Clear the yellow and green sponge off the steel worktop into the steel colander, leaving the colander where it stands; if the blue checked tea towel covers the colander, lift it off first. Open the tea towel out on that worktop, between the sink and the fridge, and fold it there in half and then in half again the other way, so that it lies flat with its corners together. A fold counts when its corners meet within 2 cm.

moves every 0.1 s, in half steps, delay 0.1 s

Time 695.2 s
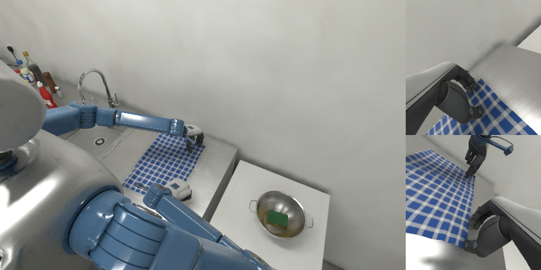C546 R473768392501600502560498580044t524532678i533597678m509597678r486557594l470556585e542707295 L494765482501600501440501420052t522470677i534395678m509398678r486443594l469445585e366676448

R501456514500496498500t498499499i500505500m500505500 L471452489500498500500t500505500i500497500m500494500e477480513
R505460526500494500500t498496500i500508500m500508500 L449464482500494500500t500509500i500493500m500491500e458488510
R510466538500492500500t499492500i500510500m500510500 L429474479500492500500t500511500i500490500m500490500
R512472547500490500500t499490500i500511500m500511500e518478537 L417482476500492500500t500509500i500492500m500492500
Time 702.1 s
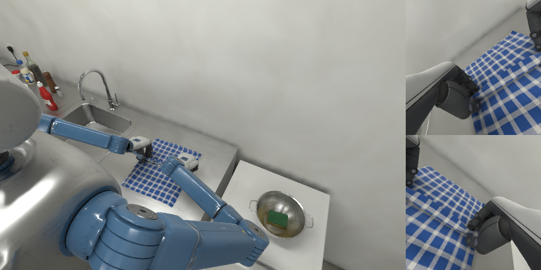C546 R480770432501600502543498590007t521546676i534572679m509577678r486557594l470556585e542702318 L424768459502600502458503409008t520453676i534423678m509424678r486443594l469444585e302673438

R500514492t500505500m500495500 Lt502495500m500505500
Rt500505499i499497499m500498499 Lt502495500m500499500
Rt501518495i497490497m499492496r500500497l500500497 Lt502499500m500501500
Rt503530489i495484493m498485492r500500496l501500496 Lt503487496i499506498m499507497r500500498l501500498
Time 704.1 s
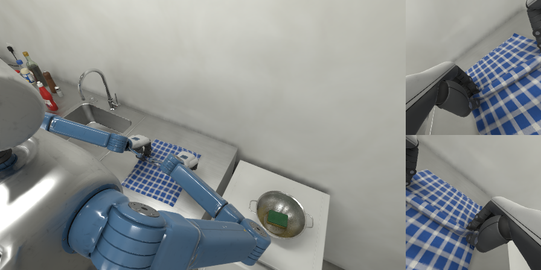C546 R480765431501600503543497590000t521550676i534570678m506571677r485561579l469559572e543702318 L423763459502600503458503409000t520448676i534428677m508427678r486439580l469441572e301671438

R500456496 L502456500500502500500m499518491
R500450498500502500500e509486518 L504452504500504500500
R500446498e509484522 L504448506
R500446496498504500500e507486520 L504448504500504502500
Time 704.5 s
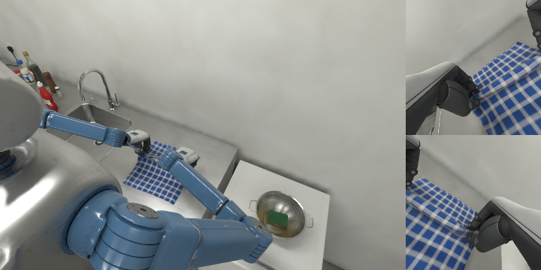C546 R480753431501600503544497590000t521550676i534570678m506571677r485561579l469559572e545699320 L423752460502600503456503410000t520448676i534428677m507428679r486439579l469441572e299666440

R500454494 L506452502
R498462496 L504462502500502500500
R500478498 L502478500
R500490498500500500500
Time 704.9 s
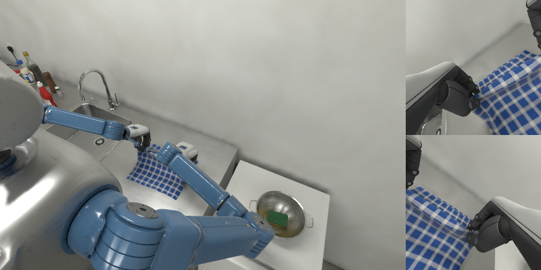C546 R479745430501600502545497589000t521550676i534570678m506571677r485561579l469559572e546697323 L424744460502600503455503411000t520448676i534428677m507428679r486439579l469441572e298663441

L500498498
Le506494506
hold
hold
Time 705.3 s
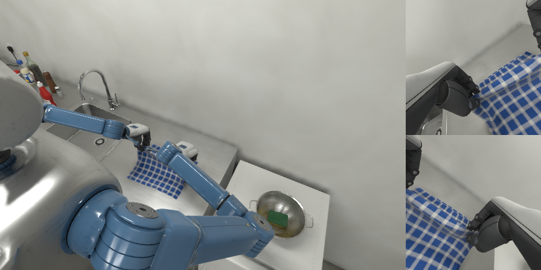C546 R479745430501600502545497589000t521550676i534570678m506571677r485561579l469559572e546697323 L424744461502600503455503411000t520448676i534428677m507428679r486439579l469441572e298662441

hold
hold
R502484500 L502482500
R504466504 L504466504
R506452506 L506452508
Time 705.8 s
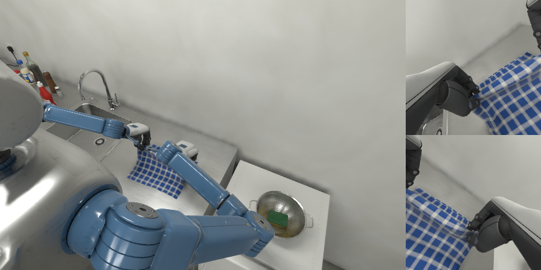C546 R480743431501600503545497589000t521550676i534570678m506571677r485561579l469559572e546697323 L424742461502600503455503411000t520448676i534428677m507428679r486439579l469441572e298662442

R504448506 L506446508
R506444508e509480528 L506444508
R506444508e509476530 L506444510
R506444510e507478528 L509446512
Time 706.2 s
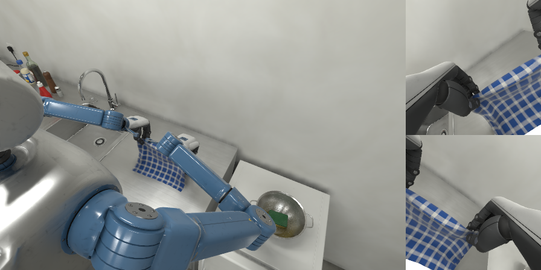C546 R481732433501600503545497589000t521550676i534570678m506571677r485561579l469559572e547694327 L426731463502600503455504411000t520448676i534428677m507428679r486439579l469441572e298658443

R509446514e503480528 L511446516
R513450521e503480530 L513452521
R517456527e503478530 L517454529
R522462535 L522462537
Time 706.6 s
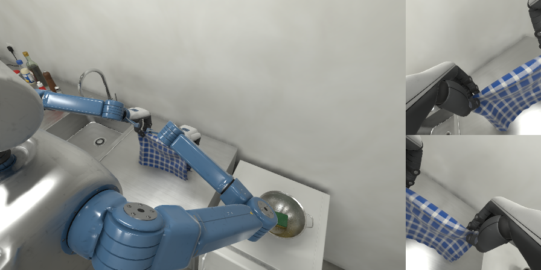C546 R483722437501600502545497589000t521550676i534570678m506571677r485561579l469559572e548689332 L428721468502600503455503411000t520448676i534428677m507428679r486439579l469441572e299653446

R524468541 L524468543e527482519
R524472545 L524472545
R526474545 L524474547
R526476545 L526476545
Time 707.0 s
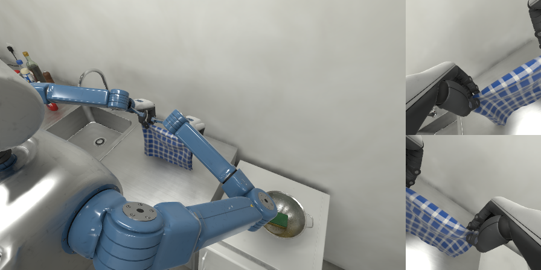C546 R488715448501600502545498589000t521550676i534570678m506571677r485561579l469559572e549684340 L433714479501600502455503411000t520448676i534428677m507428679r486439579l469441572e305649450

R526476545 L526476545
R526476545e499478528 L526476545
R524476543e499478526 L524476545
R522480535 L520480537
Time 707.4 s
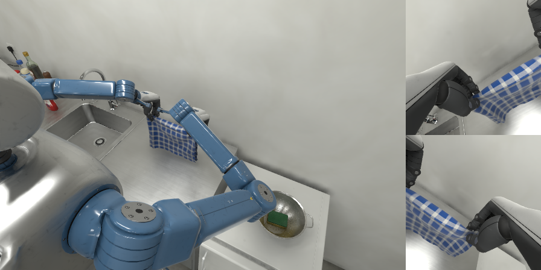C546 R493711458501600501545498589000t521550676i534570678m506571677r485561579l469559572e548681344 L438710488501600502455502411000t520448676i534428677m507428679r486439579l469441572e309648452

R517484525 L515484527
R509492512 L509490514
hold
R500496496
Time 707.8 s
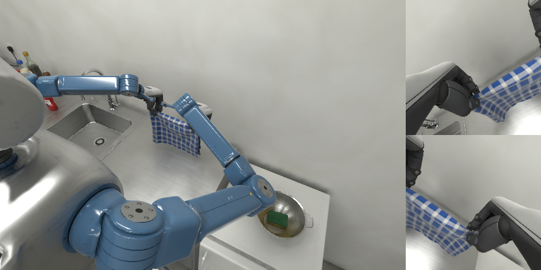C546 R496709463501600502545498589000t521550676i534570678m506571677r485561579l469559572e548679348 L441708494501600502455503411000t520448676i534428677m507428679r486439579l469441572e313647454

hold
hold
hold
R502500496
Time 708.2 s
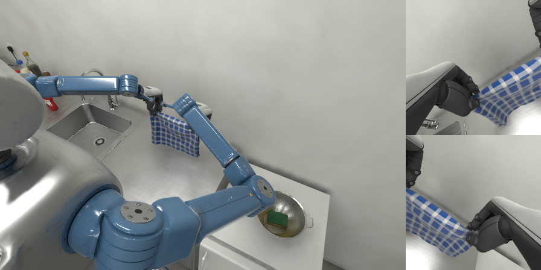C546 R496709463501600502545497589000t521550676i534570678m506571677r485561579l469559572e548679347 L441708493502600503455503411000t520448676i534428677m507428679r486439579l469441572e313647454

R504500496
hold
hold
hold
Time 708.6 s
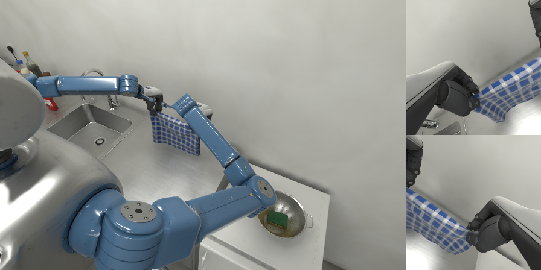C546 R496709463501600502545497589000t521550676i534570678m506571677r485561579l469559572e548679347 L441708493502600503455503411000t520448676i534428677m507428679r486439579l469441572e313647454

hold
hold
hold
hold
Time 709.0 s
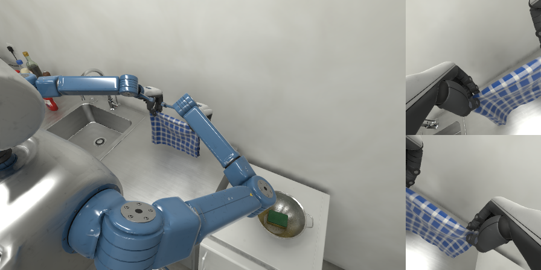C546 R496709463501600502545497589000t521550676i534570678m506571677r485561579l469559572e548679347 L441708493502600503455503411000t520448676i534428677m507428679r486439579l469441572e313647454

hold
hold
hold
hold
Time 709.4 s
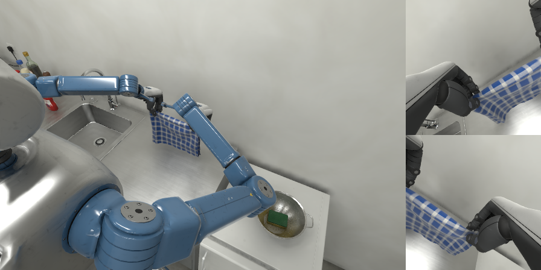C546 R496709463501600502545497589000t521550676i534570678m506571677r485561579l469559572e548679347 L441708493502600503455503411000t520448676i534428677m507428679r486439579l469441572e313647454

hold
hold
hold
hold
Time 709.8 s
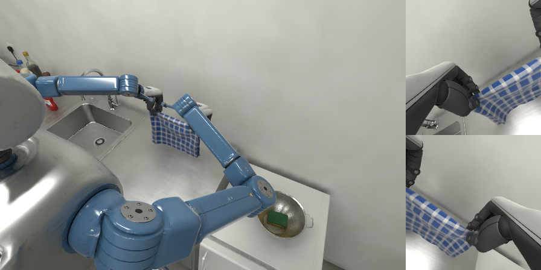C546 R496709463501600502545497589000t521550676i534570678m506571677r485561579l469559572e548679347 L441708493502600503455503411000t520448676i534428677m507428679r486439579l469441572e313647454

hold
hold
hold
hold
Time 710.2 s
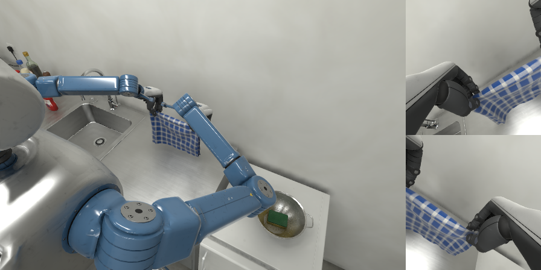C546 R496709463501600502545497589000t521550676i534570678m506571677r485561579l469559572e548679347 L441708493502600503455503411000t520448676i534428677m507428679r486439579l469441572e313647454

R498514492 L500514492
R495532488 L495532488e504512498
R493546480 L491544480e498512496
R489546473 L487542473e494518492
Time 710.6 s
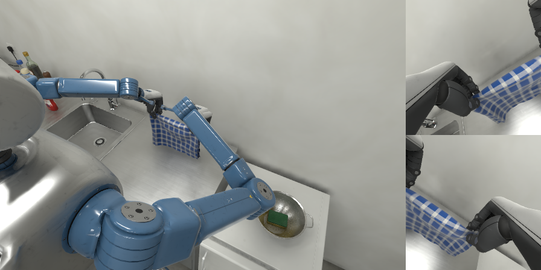C546 R495714462501600502545498589000t521550676i534570678m506571677r485561579l469559572e548680346 L440713492502600503455503411000t520448676i534428677m507428679r486439579l469441572e312648453

R482534461 L482536459e487522489
R478522451 L478522451e483514489
R475516445 L473514447
R475516445 L473514445
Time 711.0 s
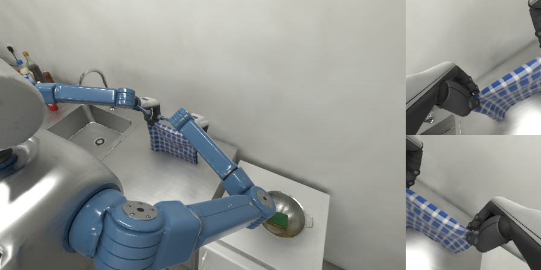C546 R491721453501600503545497589000t521550676i534570678m506571677r485561579l469559572e548685340 L436720484502600503455504411000t520448676i534428677m507428679r486439579l469441572e309651451

R475514447e503512480 L473514447
R475514447e503510482 L474516449
R476518449e499512480 L474516451
R478522449e497516476 L476520449
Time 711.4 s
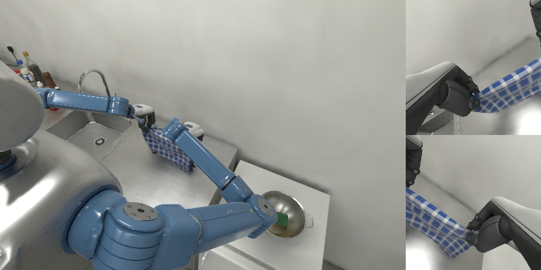C546 R486724442501600503545497589000t521550676i534570678m506571677r485561579l469559572e548688334 L430723473502600503455504411000t520448676i534428677m507428679r486439579l469441572e303653448

R478526449500500498500e497518474 L476524449
R478528453502500498500e497518474 L476528451502500500500
R480526459 L480526459
R486520469502500500500 L484522469502502500500
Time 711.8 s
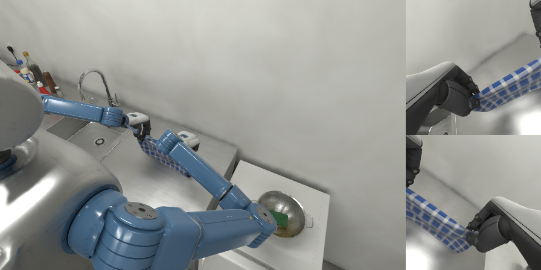C546 R481730432502600504545495589000t521550676i534570678m506571677r485561579l469559572e548692328 L425729463503600504455505411000t520448676i534428677m507428679r486439579l469441572e298656444

R493512482 L493512482
L498502494500500500500
R502498498
L500498498
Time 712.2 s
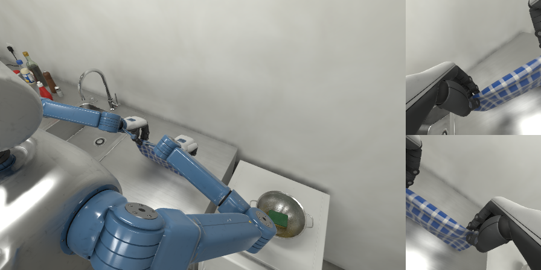C546 R479732430502600505545494589000t521550676i534570678m506571677r485561579l469559572e547694325 L424731461503600505455506411000t520448676i534428677m507428679r486439579l469441572e296657442

hold
hold
hold
hold
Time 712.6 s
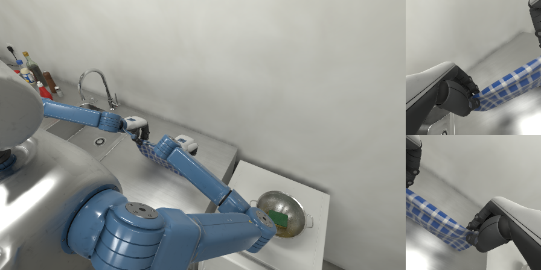C546 R479732430502600505545495589000t521550676i534570678m506571677r485561579l469559572e547694325 L424731460503600505455506411000t520448676i534428677m507428679r486439579l469441572e296657442

hold
R495510484504500498500 L493508486504500498500
R489522471508500496500 L487520471508500496500
R480532455512500493500 L478532457512500495500
R478536449514500493500e496520460 L476536449514500493500e481524477
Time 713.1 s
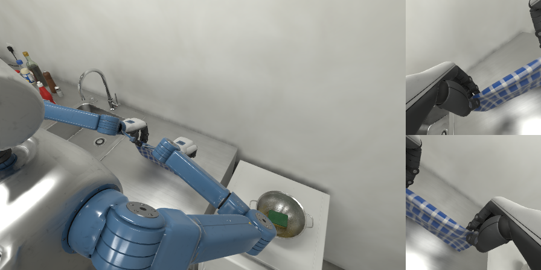C546 R478735426504600509545490589000t521550676i534570678m506571677r485561579l469559572e547697320 L422734457505600508455510411000t520448676i534428677m507428679r486439579l469441572e294660439

R475542447514500493500e494520458 L475540447514500493500
R478542449514500491500 L476540449514500493500
R478542451514500491500 L474542451514500493500
R478542449514500493500 L474542451516500493500
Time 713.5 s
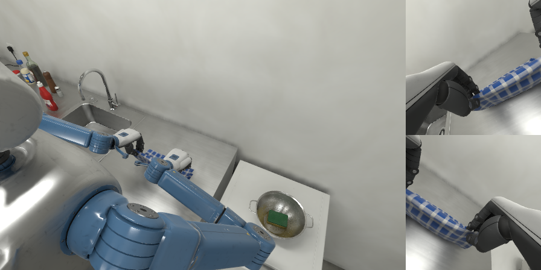C546 R473743417509598518545480587000t521550676i534570678m506571677r485561579l469559572e545701313 L418741448509598517456520413000t520448676i534428677m507428679r486439579l469441572e290665435

R476542449514500493500e488520457 L474542449516500493500
R476542449514500493500e488518461 L474542449514500491500
R478542449514500493500e486518461 L474540451514500493500
R480540451514500493500 L476538453514500493500
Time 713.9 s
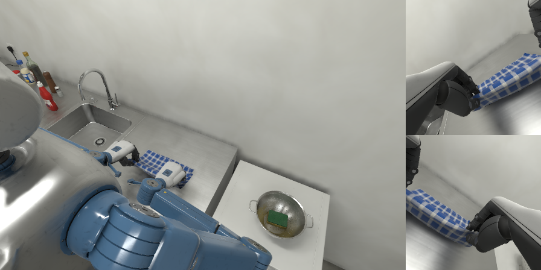C546 R468751408514595528543469585000t521550676i534570678m506571677r485561579l469559572e542706303 L413750439515595528457531415000t520448676i534428677m507428679r486439579l469441572e286672427

R482536457512500493500 L480534459512500495500e497526478
R484532463508500496500 L482532463510500496500e499522482
R484528467508500496500 L484528467510500496500e499522482
R486526469508500496500 L482528467508500496500
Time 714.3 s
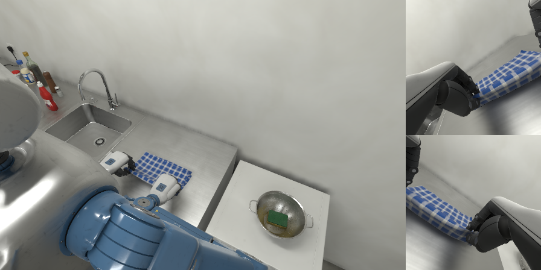C546 R464759399518591536542460582000t521550676i534570678m506571677r485561579l469559572e539710296 L409757430519591536459541419000t520448676i534428677m507428679r486439579l469441572e285678422

R486526469508500496500 L485524471508500496500
R491520472508500496500 L487520475506500498500
R495512482 L491512484504500500500
L498502494
